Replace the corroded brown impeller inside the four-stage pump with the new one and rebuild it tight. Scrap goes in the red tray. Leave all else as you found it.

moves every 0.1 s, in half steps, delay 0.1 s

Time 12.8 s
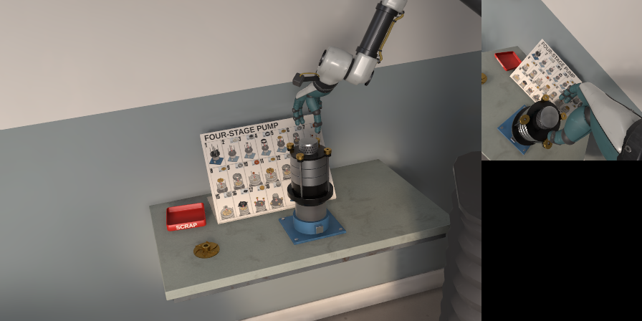C525 R543629585500600500453500588070t515504624i524589626m506590625r490540566l478539560e611521562

hold
R501496496
R501494496
R501492494
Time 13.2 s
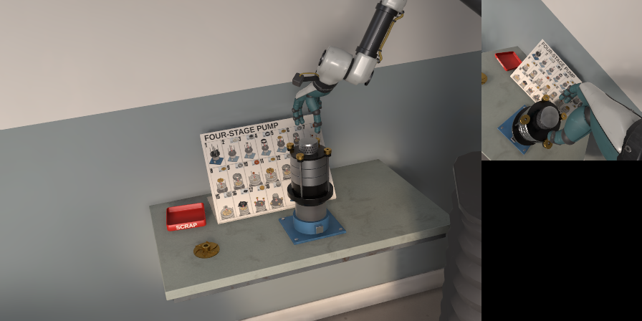C525 R543629585500600500452500588070t515504624i524589626m506590625r490540566l478539560e611521562

hold
hold
hold
R501508504
R500520508
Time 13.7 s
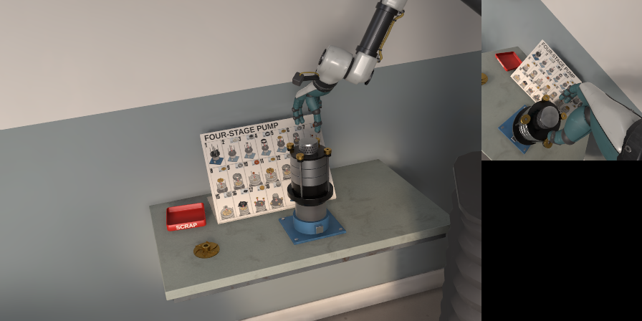C525 R543628584500600500452500588070t515504624i524589626m506590625r490540566l478539560e611521562

R502534509
R502540502
R500546498
R501546496
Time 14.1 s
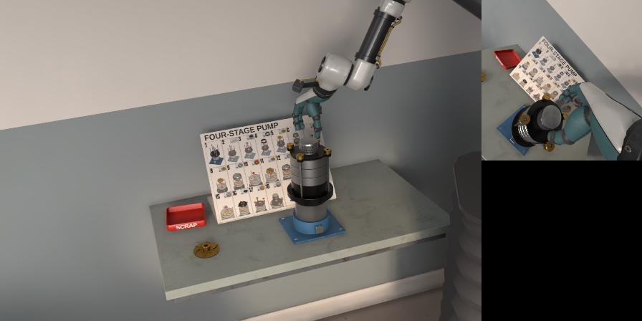C525 R543636586500600500453500588070t515504624i524589626m506590625r490540566l478539560e608526563

R501538496
R502528498
R502514498
hold
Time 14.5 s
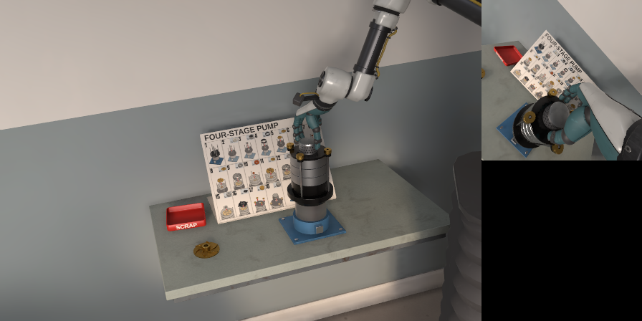C525 R543643586500600500452500588070t515504624i524589626m506590625r490540566l478539560e605531564

hold
hold
Rt500505500i500496500m500495500
hold
Rt500505500i500496500m500495500
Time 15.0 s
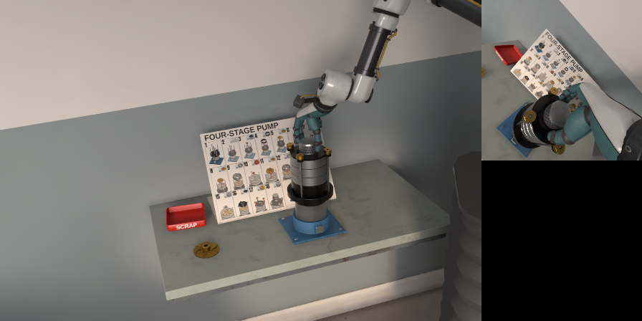C525 R543644586500600500452500588067t515506624i524587626m506587625r490540566l478539560e605531564

Rt500504500i500496500m500495500
Rt500504500i500496500m500495500
Rt500504500i500496500m500495500
Rt500504500i500495500m500495500
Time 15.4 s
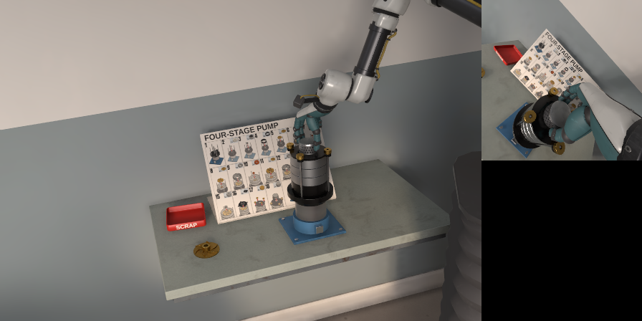C525 R543644586500600500452500588056t515511624i523582626m506581625r490540566l478539560e605531564

Rt500504500i500495500m500495500
Rt500499500i500495500m500495500
Rt500508499m500496499
R501496496t502529494i499487498m500487496r500500498l501500498
Rt504547485i498478495m500479493r500500497
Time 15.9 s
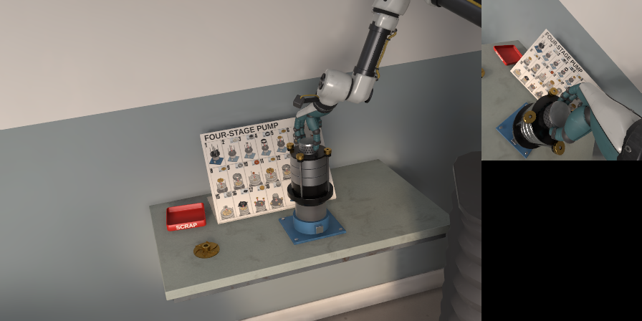C525 R543644586500600500452500588050t515513624i524578626m506577625r490540566l478539560e605531564

R501492496t505551481i498475493m500476491l501500497
R500484498t505551479i498472492m499474490r500500497
R498476498m499473490r500500497l501500498
R500470498i497472492l500500498
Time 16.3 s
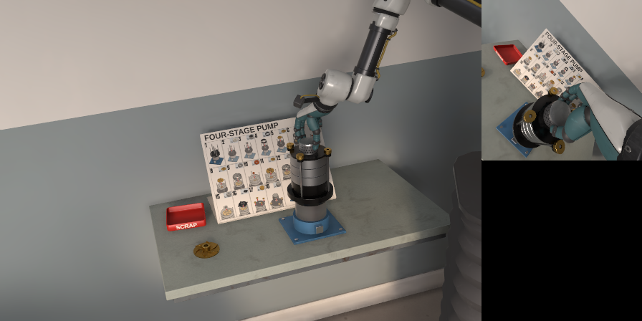C525 R543643586500600500453500588046t515516624i525577625m506576625r490540562l479540557e605530564

R503470496r500500497l500500498
R503464496
R500468498t507551479r500501497l500501498
R500480498
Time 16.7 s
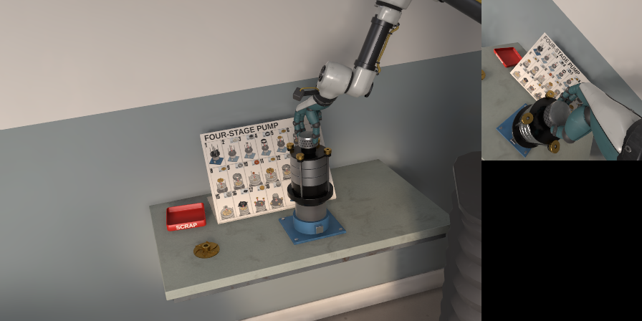C525 R543637586500600500452500588046t514516624i524577625m505576625r490540560l479540554e608526564

hold
Rr500501498l500501498
hold
hold
Rr499501499
